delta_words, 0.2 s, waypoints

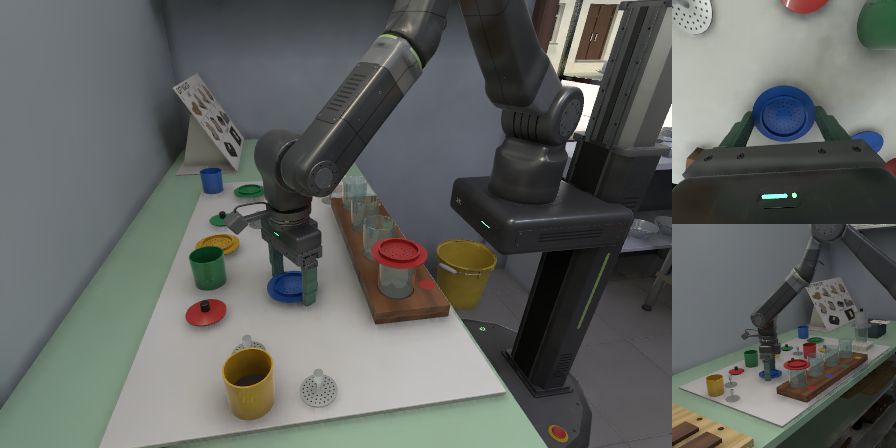R -72 386 519, 0 100 0, -64 0 77, 86. Base. Camera 409, 0 46 89, 100 -1 0

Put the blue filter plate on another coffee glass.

R right 2 up 18 away 1 tipaway 0 close 10 B500500500
